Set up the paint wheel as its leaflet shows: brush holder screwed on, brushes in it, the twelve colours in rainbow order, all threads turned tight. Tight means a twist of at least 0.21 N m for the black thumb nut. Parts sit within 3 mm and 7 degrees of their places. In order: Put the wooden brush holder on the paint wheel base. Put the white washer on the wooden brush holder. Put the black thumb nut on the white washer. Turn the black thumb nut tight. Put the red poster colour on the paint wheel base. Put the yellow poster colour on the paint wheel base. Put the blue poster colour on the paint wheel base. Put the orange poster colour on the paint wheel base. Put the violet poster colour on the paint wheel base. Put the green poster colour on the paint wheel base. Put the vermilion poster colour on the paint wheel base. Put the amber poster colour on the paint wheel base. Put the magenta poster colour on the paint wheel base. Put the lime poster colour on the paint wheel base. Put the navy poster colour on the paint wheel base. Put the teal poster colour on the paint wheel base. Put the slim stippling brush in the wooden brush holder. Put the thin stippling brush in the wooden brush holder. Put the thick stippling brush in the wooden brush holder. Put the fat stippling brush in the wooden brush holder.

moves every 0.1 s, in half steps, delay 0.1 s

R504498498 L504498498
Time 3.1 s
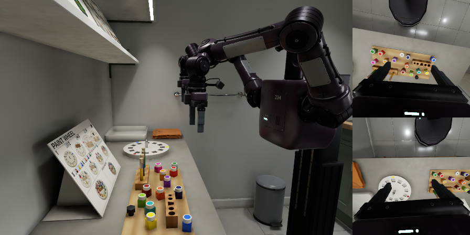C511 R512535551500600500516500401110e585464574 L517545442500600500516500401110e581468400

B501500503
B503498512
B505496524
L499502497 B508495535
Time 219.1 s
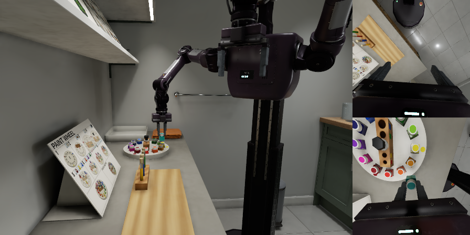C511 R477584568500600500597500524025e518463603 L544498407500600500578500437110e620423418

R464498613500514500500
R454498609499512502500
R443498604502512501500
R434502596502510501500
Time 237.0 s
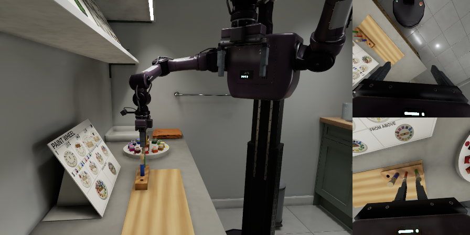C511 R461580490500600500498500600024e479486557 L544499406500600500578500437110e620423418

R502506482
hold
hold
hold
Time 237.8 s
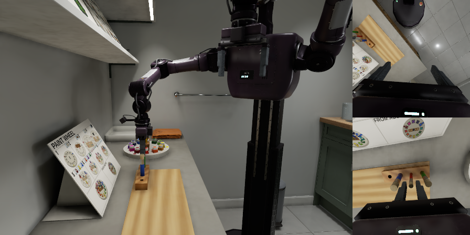C511 R462590487500600500496500600024e478490553 L544498407500600500578500437110e620423418

R502552501
R502538501
R503520502
hold
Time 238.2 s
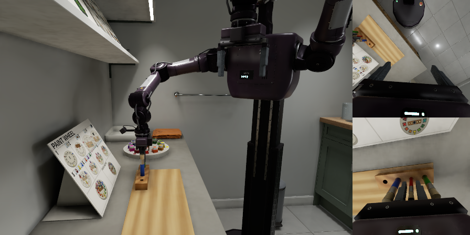C511 R461599487500600500496500600024e479493550 L544498407500600500578500437110e620423418

hold
hold
R503498499500498500476
hold
hold
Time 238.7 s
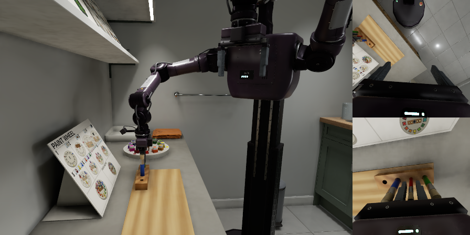C511 R461599487500600500495500600024e479493550 L544498407500600500578500437110e620423418

hold
hold
hold
R502492501
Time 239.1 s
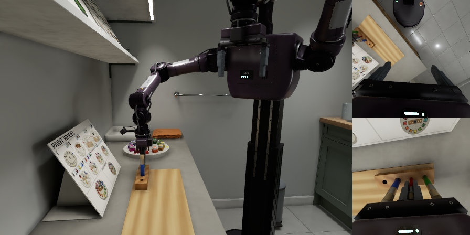C511 R461599487500600500495500600010e479493550 L544498407500600500578500437110e620423418

R502470501500502500500
R503444499
R501416503
R492402509500496500500
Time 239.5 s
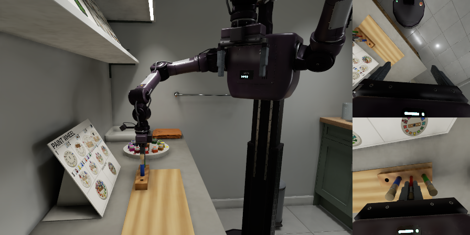C511 R461590487500600500496500600010e479489554 L544498407500600500578500437110e620423418

R461426527500480500500
R435464548500462500500
R435488569500452500500
R454496584500448500500
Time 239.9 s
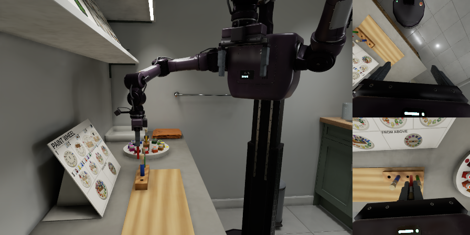C511 R451577495500600499476501597010e480485561 L545498407500600500578500437110e620423418

R476496594502446501500
R494496599501446503500
R506496600499446502500
R510496600500446500500
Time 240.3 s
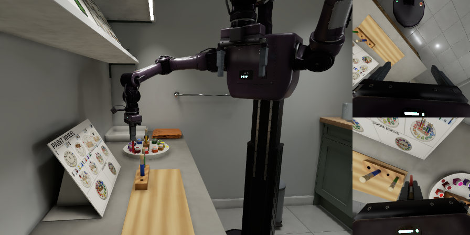C511 R446577516500600500439500579010e487481576 L544498407500600500578500437110e620423418

R511498599500448500500
R514498598500446500500
R516500599500446500500e542484552
R519500599500446500500e544486546
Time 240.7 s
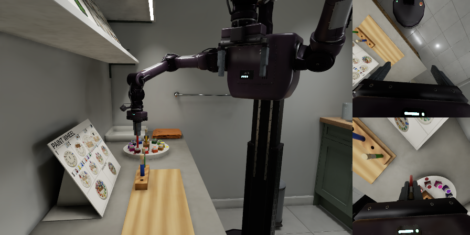C511 R448577538500600500412500548010e497476589 L544498407500600500578500437110e620423418

R520502597500446500500e544482542
R518506596500448500500e540482534
R516510588500454500500
R513512574500460500500
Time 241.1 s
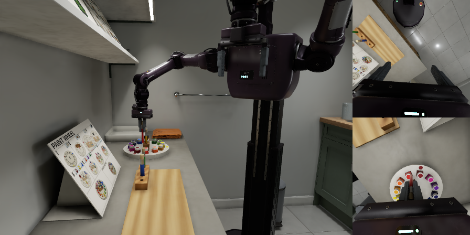C511 R452578560500600499400500510010e506472597 L544498407500600500578500437110e620423418

R513514557502470501500
R511514538502482501500
R506508521
R503502507499498502500
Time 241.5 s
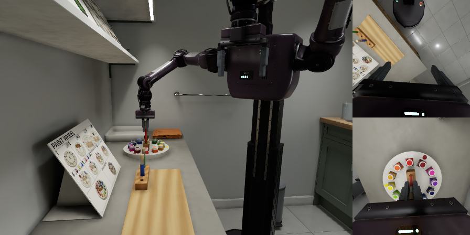C511 R454582571500600500400500491010e509470599 L544498407500600500578500437110e620423418

hold
R504498501500500500500
R503498499
R503498495
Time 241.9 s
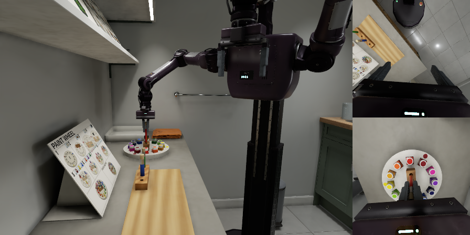C511 R454582571500600500400500490010e509470599 L544498407500600500578500437110e620423418

R504498493
R505502496
R504506498
R503510499
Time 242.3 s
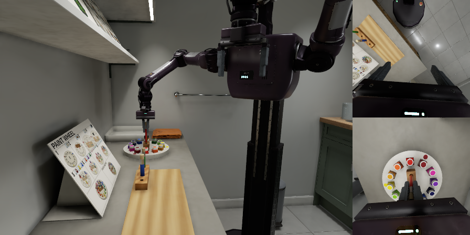C511 R454583570500600500400500490010e508470598 L544498407500600500578500437110e620423418

R502510501
R502508501
R504508501
R504510501
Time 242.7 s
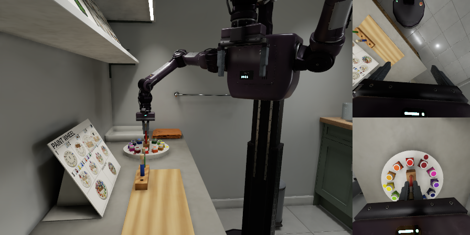C511 R454585570500600500400500490010e507470598 L544498407500600500578500437110e620423418

R503510499
R503508499
R503508499
R503510499
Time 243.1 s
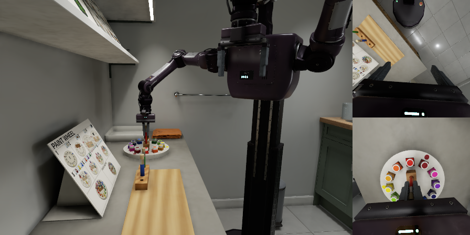C511 R454588570500600500400500490010e506471597 L544498407500600500578500437110e620423418

R503510499
R503508499
R503508499
R503510499
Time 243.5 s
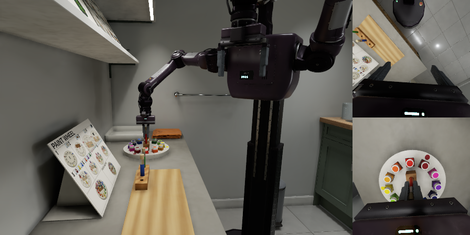C511 R454590570500600500400500490010e505472596 L544498407500600500578500437110e620423418

R503510499
R503508499
R503508499
R503510499
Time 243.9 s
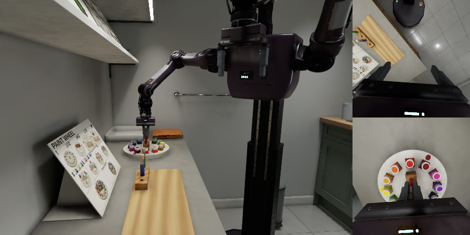C511 R454593570500600500400500490010e504472595 L544498407500600500578500437110e620423418

R503510499
R503506499
hold
hold
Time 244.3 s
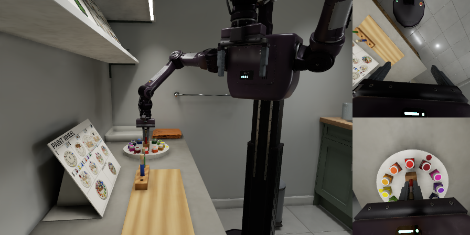C511 R454594570500600500400500490010e503473594 L544498407500600500578500437110e620423418

R503500499498500499519
hold
R503500499500500500500
hold
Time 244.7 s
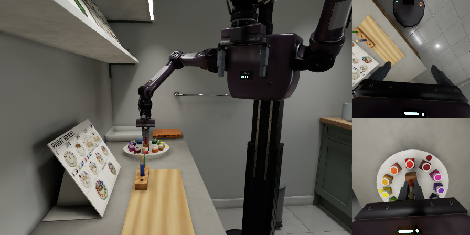C511 R454595570500600500400500490029e502473594 L544498407500600500578500437110e620423418

hold
R506488487
R506474466e504506505
R508468445500514500500
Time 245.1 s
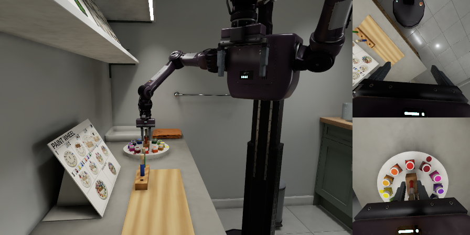C511 R454592567500600500400500490029e503473595 L544498407500600500578500437110e620423418

R509470432500534500500
R508474426500546500500
R507476428500554500500
R509476429500556500500
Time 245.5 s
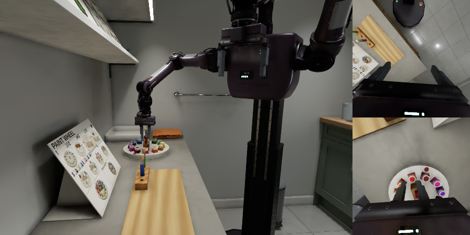C511 R455587551500600500403500523029e501475593 L544499407500600500578500437110e620423418

R510474430500556500500
R511472428500556500500
R513472430500556500500
R513476430500556500500
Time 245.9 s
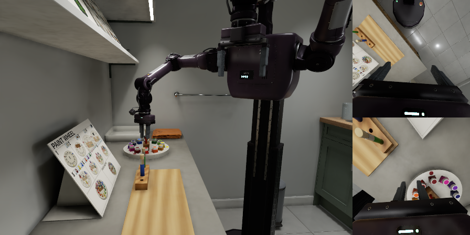C511 R457581535500600500421500561029e496477588 L544498407500600500578500437110e620423418

R511480428500556500500
R511486428500556500500
R510492430500558500500
R509494432500558500500
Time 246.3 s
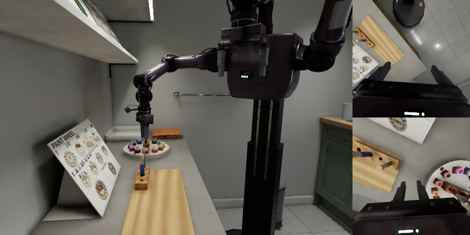C511 R459578519500600500455500589029e489479580 L544498407500600500578500437110e620423418

R510494430500556500500
R509496432500550500500
R509498436500540500500e472506448
R509506446500526500500e477504451
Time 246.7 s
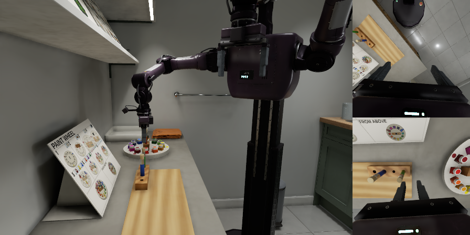C511 R461578504500600500490500600029e483482569 L544498407500600500578500437110e620423418

R507516461
R506516480
R504506493
R503500499
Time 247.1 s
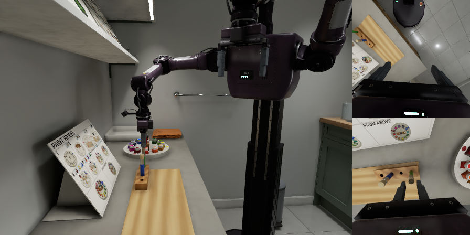C511 R461581498500600500495500600029e481483564 L544498407500600500578500437110e620423418

hold
hold
R502512501
R499534502
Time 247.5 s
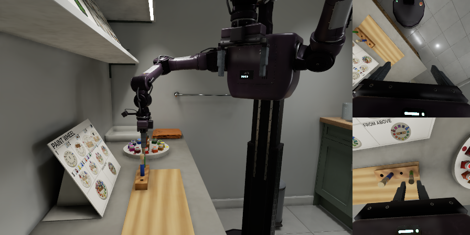C511 R461582498500600500495500600029e481483563 L544498407500600500578500437110e620423418

R499552502497500501500
R501562503
R502558501
R503544499
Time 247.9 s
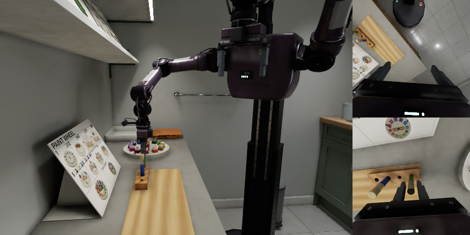C511 R460595499500600499495501600029e480487560 L544498407500600500578500437110e620423418

R503526499
hold
R504500501
hold
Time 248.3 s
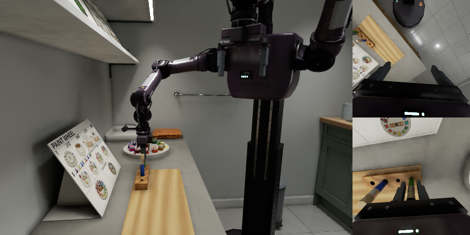C511 R461599498500600499495501600029e480488559 L544498407500600500578500437110e620423418

R502498501500500500471
hold
hold
hold
hold
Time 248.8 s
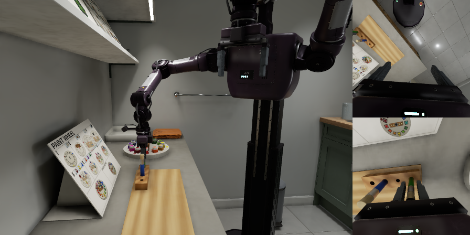C511 R460599499500600499495501600029e480488559 L544498407500600500578500437110e620423418

hold
hold
hold
hold
R504482501
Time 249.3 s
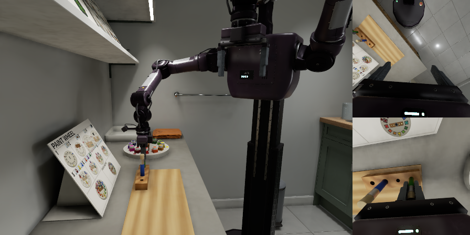C511 R460599499500600499495501600015e480488559 L544498407500600500578500437110e620423418

R504456501502500501500
R503426502
R503402502
R490410527501510498500
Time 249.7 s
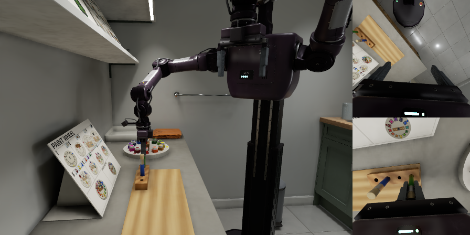C511 R461587499499600499495501600015e481484564 L544498407500600500578500437110e620423418

R467440564501526498500
R454468592500540500500
R450486601500550500500
R455494604500552500500
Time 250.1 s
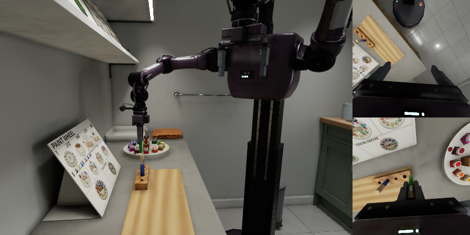C511 R453575513500600500518500598015e487480576 L544498407500600500578500437110e620423418

R461498606500552500500
R466498605500552500500
R473498607502552501500
R476498609502552501500e528496533 Le490502501
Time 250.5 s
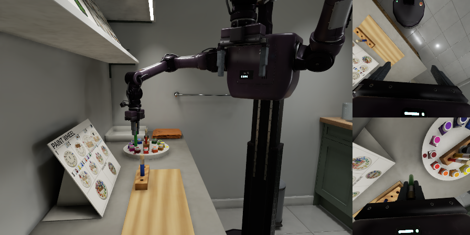C511 R444575537500600499555500583015e494477586 L544498407500600500578500437110e620423418

R479500611500552500500
R483500609500552500500
R488502612500552500500
R490502613500552500500
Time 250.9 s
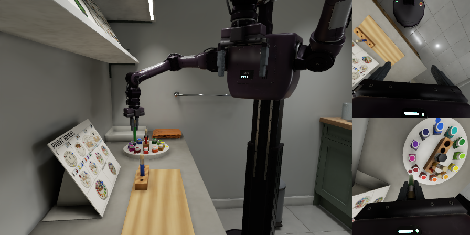C511 R439576562500600500584500555015e501476593 L544498407500600500578500437110e620423418

R492500613502550501500
R506502610502548501500
R520506604500544500500e523502520
R542508571500530500500e534502525
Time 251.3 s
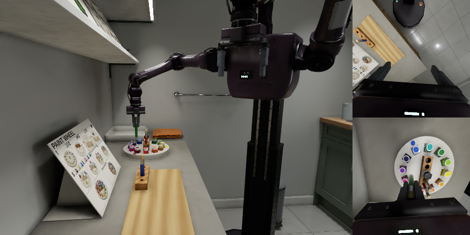C511 R438577586500600500598500519015e506475597 L544498407500600500578500437110e620423418

R567510523e547496531
R565514495
R547518490
R524514492
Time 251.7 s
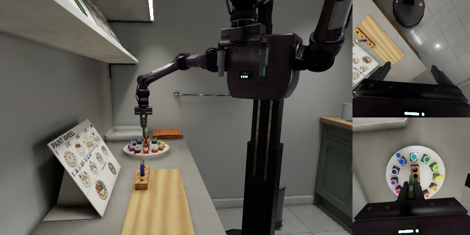C511 R450580592500600500599500510015e515474603 L545498407500600500578500437110e620423418

R509506497
hold
hold
hold
